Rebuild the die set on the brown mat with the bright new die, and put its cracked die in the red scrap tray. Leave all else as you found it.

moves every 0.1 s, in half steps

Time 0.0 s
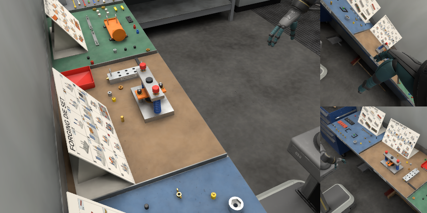C544 R611644483500600500408500460080t513490603i518589604m503590605e649606420

R497500499
B501498500
B502492499
B504483499
B506473498
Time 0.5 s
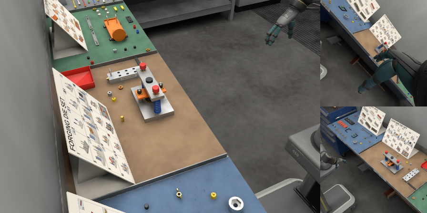C544 R609644486500600500408500460080t513490603i518589604m503590605e647606423

B508465497
B510457496
B511450496
B513443496
B514438495
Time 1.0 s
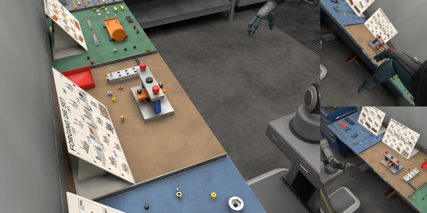C544 R595644507500600500408500461080t513490603i518589604m503590605e634606442

B515433495
B515430495
B516427494
B517426494
B517426494
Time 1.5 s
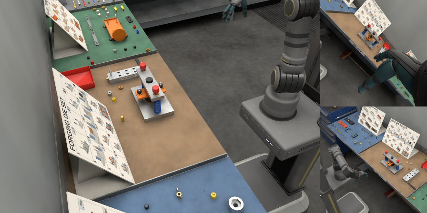C544 R575644539500600500407500463080t513490603i518589604m503590605e613606472

B516427495
B516430495
B515433495
B514437495
B513443495
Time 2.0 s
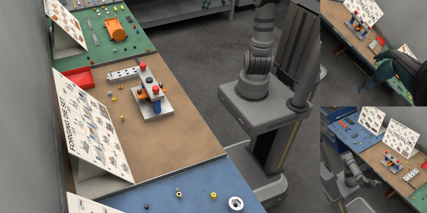C544 R557644569500600500406500465080t513490603i518589604m503590605e593606502

B512449496
B510457496
B508464497
B506473498
B504481499
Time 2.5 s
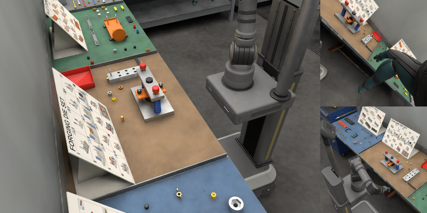C544 R547644586500600500406500466080t513490603i518589604m503590605e582606520

B502491499
hold
hold
hold
hold
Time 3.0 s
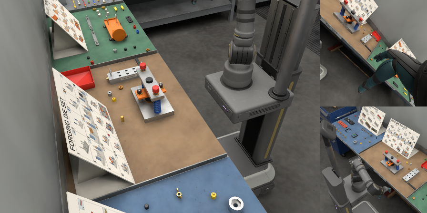C544 R546644587500600500406500466080t513490603i518589604m503590605e580606522

hold
hold
hold
hold
Ri501500500m501500500
Ri502500500
Rm502500500
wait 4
R489486476t500503501i500494501m500496500
R477474451500502500500t500509501i500488501m500491500
R461472412500504500500t500511501i500486501m500488500
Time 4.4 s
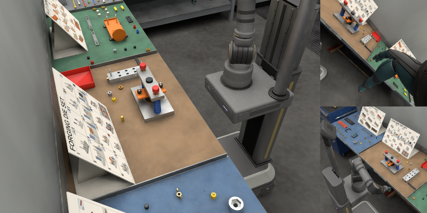C544 R545643584500600500406500466078t513493604i520582605m505585605e580605519

R449482380500506500500t500512500i500489500m500488500
R440492360500508500500t500511500i500489500m500488500
R437498351500508500500t500511500i500496500m500489500
R436500349500508500500t500505500i500496500m500495500e488524360
R435500347498508501500t500504500m500496500e492534365
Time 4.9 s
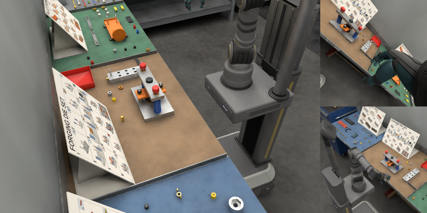C544 R534640558500600501404500471046t513510605i520569606m505568605e577605493

R435500347497508499500t500503500i500497500e497544371
R435500347497508499500t501514498i500493499m500493498e506552380
R435500347497508499500t500501500i500499500m500499500e512560388
R435500347498508501500m500501500e517564399
R434500348498508501500m500503501e520568409
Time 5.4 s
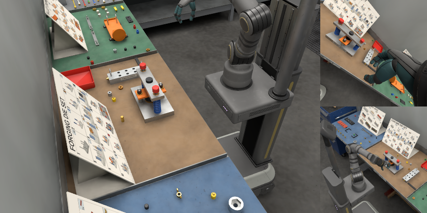C544 R520640527500600501403500477038t513515604i520565605m505565605e577616469

R434500348498510501500e520568420
R434500348500510500500e521568431
R435502347498510501500e519566441
R435504347498510501500e514564449
R435510347498512501500e510560456
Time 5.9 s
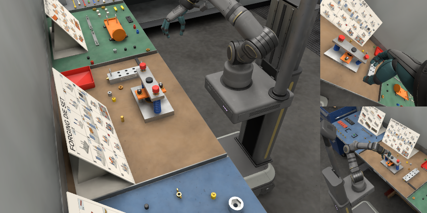C544 R507641497500600501401500484041t513512605i520566606m505567605e581630454

R434522350498510501500e506558462
R436536353498510501500e505558464
R440558360e517546475
R443576368498504501500e527528487
R449586380498502501500e531516495
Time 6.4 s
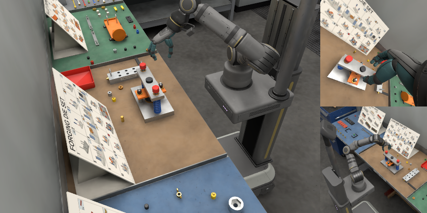C544 R494649468500600501400501490041t513512605i520566606m505567605e583640448

R456586397498502501500e526510499
R470578426e522504501
R481568454
R490544478
R494524492
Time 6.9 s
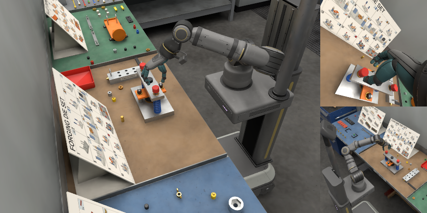C544 R488664453500600500400500491041t513512605i520566606m505567605e587642447

hold
hold
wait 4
R497498503
hold
hold
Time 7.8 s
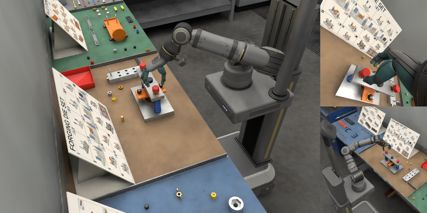C544 R488665453500600500400500491041t513512605i520566606m505567605e587642447

R498512505
R499524507e509494505
R499532507e514490507
R500532504e512488508
R499526503e511494504
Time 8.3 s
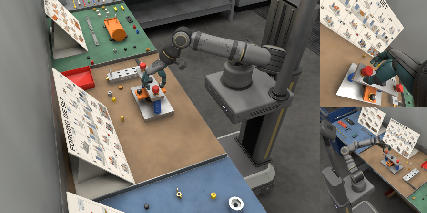C544 R488670454500600500400500491041t513512605i520566606m505567605e589641448

R499524503t500504500i500497500m500497500
Rt500506500i500494500m500495500
R498508501t500506500m500495500
Rt500505500i500494500m500495500
Rt500505500i500494500m500495500
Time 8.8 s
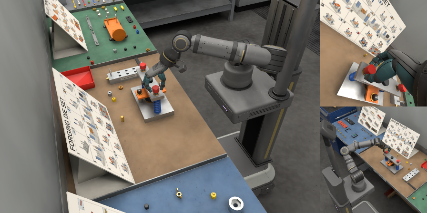C544 R488672453500600500400500491028t513519605i520559606m505560605e590641448

Rt500505500i500494500m500495500
Rt500505500i500494500m500495500
Rt500500499i500499500m500495500
Rt500506499i500496499m500498499
Rt501517495i499490497m500493497
Rt502523493i498488496m499491496
R499496503
R499492503i498488496m500490496
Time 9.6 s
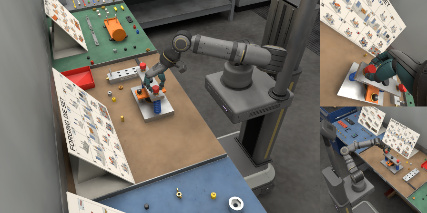C544 R488673453500600500400500491020t513522604i520555606m505555605e590641448

R499488503
R499486503t503524491i498486495m500489495
R499484503t503527490i498485495m499488495
R499486503t503525490i498486495m499489495
R498490501t502521493i498488496m500491496
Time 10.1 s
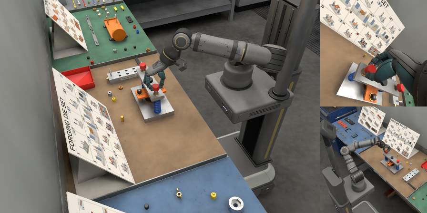C544 R488670454500600500400500491019t513523604i521554606m505555605e589640448

R498492501
hold
hold
hold
Rt502520494m499491497
R499498503t502518495i498490497m499492497e509466520
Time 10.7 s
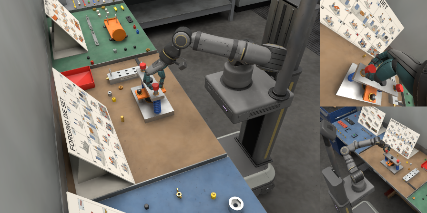C544 R488669453500600500400500491020t513522604i521554606m505555605e589640449

Rt502516495m500493497e514434544
Rt502515496i498491498m500494498e517410565
Rt502514496e511406576
R498500501i498491497e505412582
Rt502513496m500495498e497420583
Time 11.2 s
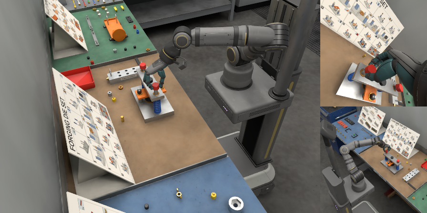C544 R488669454500600500400500491020t513522604i520555606m505555605e592624460

Ri498492497e490430584
Rt502513497e485438582
Re480446580
Re476454577
Rt501513497i499492498m500496499e474460576
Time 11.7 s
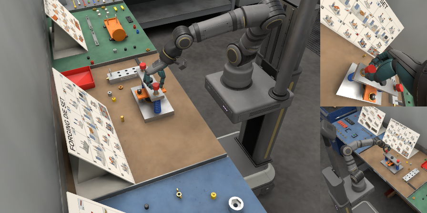C544 R488669454500600500400500491021t513521605i520555605m505555605e589612477

Re468466574
Re468472572
Re465476571
R498496501e467482562
R498490501e476488544
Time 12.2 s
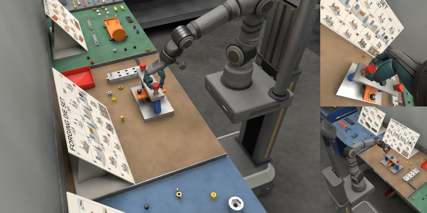C544 R488669454500600500400500491021t513522605i520555606m505556605e583606492

R503480497e493496523
R514468487
R535464471
R563472446
R590486423
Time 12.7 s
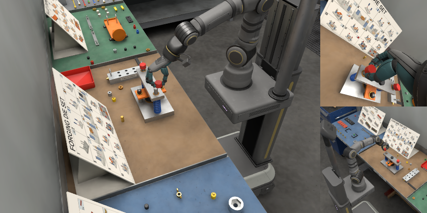C544 R492664449500600500400500491021t513522605i520555606m505556605e586606493

R606496406
R613508401499500498500
R610530405
R599558414t501514496m500494498e541518474
R575594434t501515496i499490497e522516472
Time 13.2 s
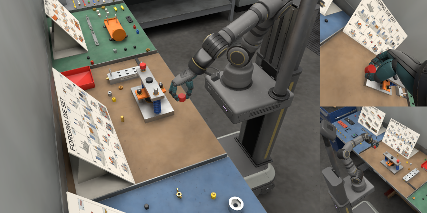C544 R514667430500600500400500491021t513522605i520555606m505556605e598610486

R550622457t501517495m500493497e505512469
R527638478e497514460
R512636492497500499500i498490497e495520452
R504624498e502528446
R498604501e504530447
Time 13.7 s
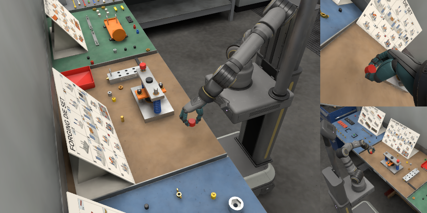C544 R521693424500600500400500491020t512522604i520554606m505555605e599614478

R497580503
R497560503
R497540503
R498526501t501511497i499493498m500496498
Rt500503500i500498500m500499500
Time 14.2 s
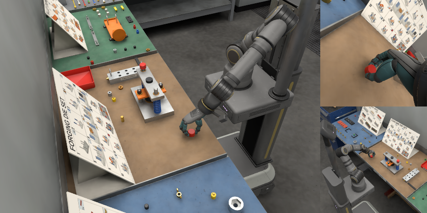C544 R521706424500600499400500491020t512522604i520554606m505555605e599618471

Rt500499500i500501500m500501500
Rt500499500i500502500m500501500
Rt500499500i500502500m500502500
Rt500498500i500503500m500503500
Rt500494500i500508500m500507500
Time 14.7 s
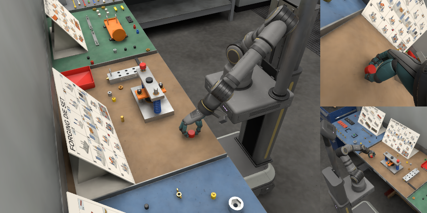C544 R521706424500600499400500491026t512519605i520557606m505558605e599618470

Rt500492500i500509500m500508500
R498500501
hold
hold
R498476501t501500499m500501500
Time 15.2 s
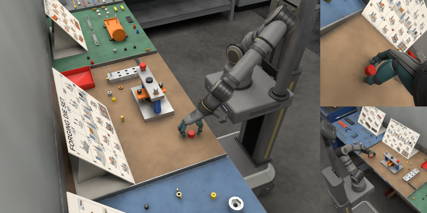C544 R521706424500600499400500491042t512512605i520566606m505566605e599618470

R499448503
R499416503e496470548
R497396503e492464559
R496374502
R494358505
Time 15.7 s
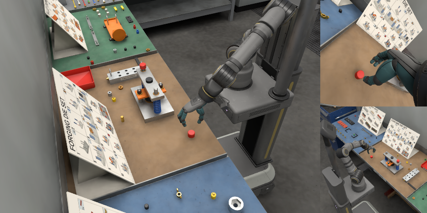C544 R521688424500600499400500491042t513512604i520566606m505567605e599613479

R485350520
R470356540
R450382572
R429416599502500499500
R414452619
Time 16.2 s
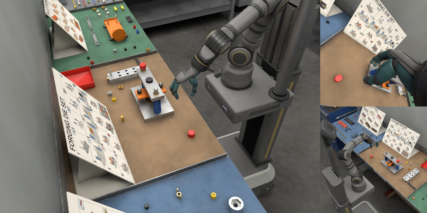C544 R513663435500600499400500491042t513512604i520566606m505567605e597608492

R408478629
R405492632
R406498634
R406500634
R406502634
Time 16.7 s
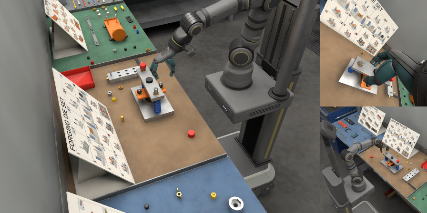C544 R495661462501600499400501491042t513512604i520566606m505567605e592606498

R406500634
R406500634503500501500
R411500627
R419502615
R438514586
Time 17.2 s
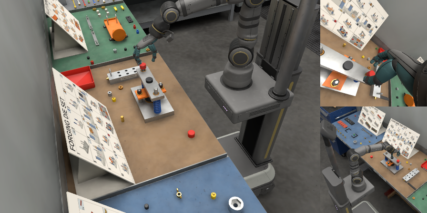C544 R477661488501600500400501491042t513512604i520566606m505567605e581604503

R459526559
R479526530501502502500
R491516513
hold
hold
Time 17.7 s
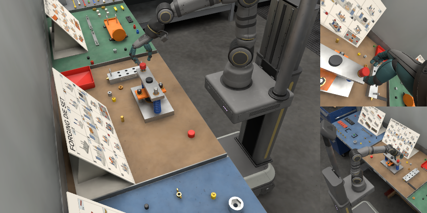C544 R474665494500600500400500492042t513512604i520566606m505567605e576604505

hold
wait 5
R499520498
R498540496
R498548496
R497540499t500503500i500496499m500497500
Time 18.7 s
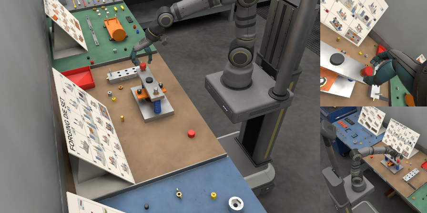C544 R474670493500600500400500492042t513512604i520566606m505567605e575604505

R498526501t500505500i500493499m500495500
Rt500505501
Rt500504501i500495500m500495500
R498500501500498500500t500503500i500496500m500495500
Rt500504500i500496500m500495500
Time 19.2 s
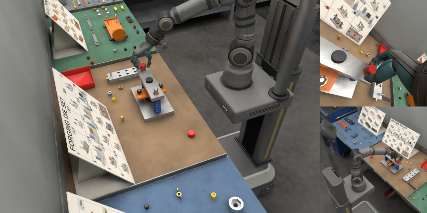C544 R473673493500600500400500491028t513518605i520558605m505560605e574604505

R498500501500500500500t500505500i500496500m500495500
Ri500496500m500495500
R500500500500500500500t499500500i499496500m500501500
Rt500506499i499498500m500497499
Rt501518495i498493498m500492497
R501496502t502522493i498491497m500489496
R498492501
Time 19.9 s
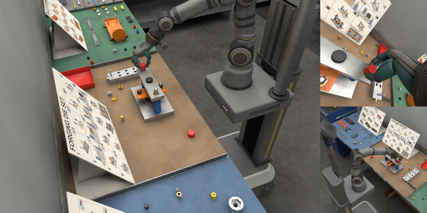C544 R473673493500600500400500491020t513522604i520555605m506556605e574604505

R498490501i499489496m499488495
R498486501t502523492i499487496m499487495
R498484501t503526490i498486495m499486494
R500484500t503529488i497486495m500485494
R500492500
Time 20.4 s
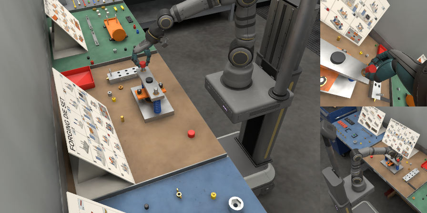C544 R473671493500600500400500491019t513523604i520554605m505555605e575604505

R500494500i498486495
R498494501
hold
hold
hold
R500492500t503526490i497487496m499486494
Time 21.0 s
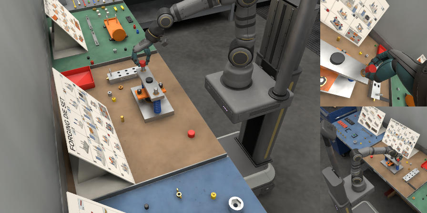C544 R473670493500600500400500491019t513523604i521554605m506556605e575604505

R501482497t503523492i497488496m499487495
R515468484t502521492i498489496m499488495
R532464465t502520493i498490496m499489495
R560470435t502519494i498490497m499489496
R586484409t502518494i498491497m499490496
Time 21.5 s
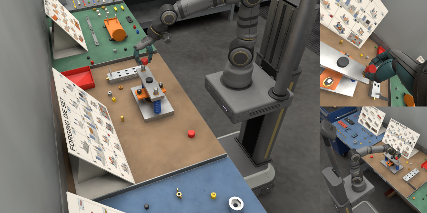C544 R478664488500600500400500491020t513522604i520554605m505555605e580604503

R605494389t501518495e591510469
R613498382t501517495m500491497e595516467
R615500378i499491497
R615502378i499492498
R616512380t501517495
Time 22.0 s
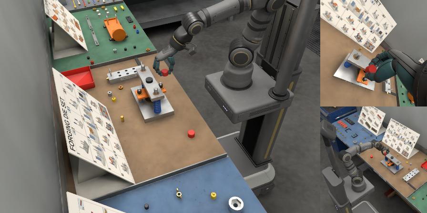C544 R499664464499600500400499491020t513522604i520554605m505555605e598607497

R612528384500500500500
R595566401e534514493
R574602422e508506490
R545634450e484498481
R523648474
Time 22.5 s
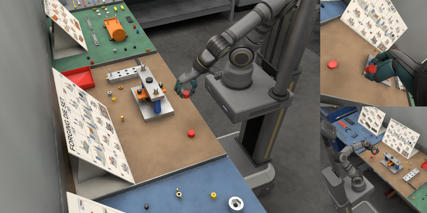C544 R518678445499600501400499491020t513522604i520554605m505556605e605610494

R509642491
R501626497
R500602500
R498578501t500516495
R499554503
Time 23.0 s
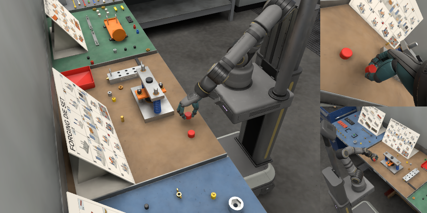C544 R519703443499600501400499491020t513522604i520554605m505556605e600611483

R497534503t500512497i499494498m500493498
R497518503t500504499i500498499m500498499
R498508501498502501500t501500500i500501500m500501500
Rt501499500i500502500
R498500501500500500500t501498500i500502500m500502500
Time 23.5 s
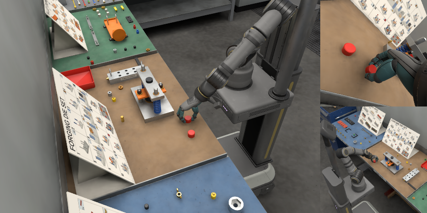C544 R519707443499600500400499492023t513521604i521556605m505557606e599613480

Rt500498500i500502500m500502500
Rt500494500i500506500m500506500
Rt500489500i500510500m500511500
Rt500489500m501511499
Rt500491500m501509499
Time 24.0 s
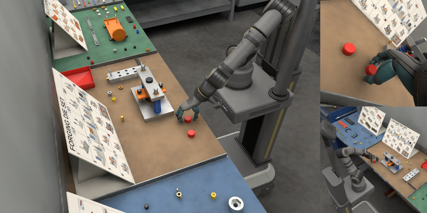C544 R519707443499600501400499491042t513512604i521565605m505567605e599613480

R498500501t499497500m501502500
R498486501m500498500
R498462501t500502500m500496500
R498432501t500495500i499507500m500505500
R498404501499498498500i499509500m500508500
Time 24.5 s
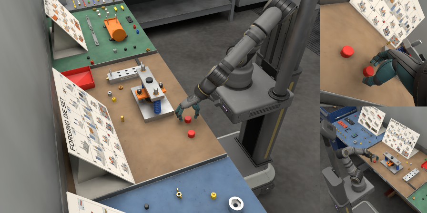C544 R519702443499600500400499491047t513508604i520568605m506569605e600611483

R496380502499496498500
R494360505501494497500i500503500m500503500
R479352516502492495500
R456356534501488493500
R425382557501484493500
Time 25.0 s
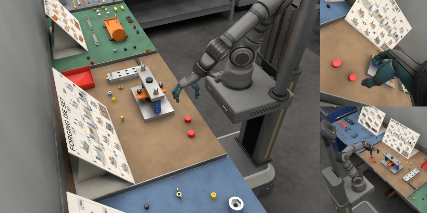C544 R517675445501600500401501487059t513503604i520575605m506575605e602608497

R398418579502482490500
R377454592502480490500
R366480600504480489500
R367498599503480492500
R378508594504482494500
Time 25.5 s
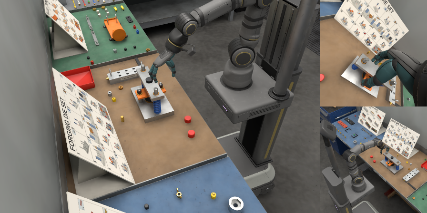C544 R494665463508600502404509473059t513503604i520575605m506576605e586604502

R403522576502484495500
R434536553
R464540528501494497500
R484528512
hold
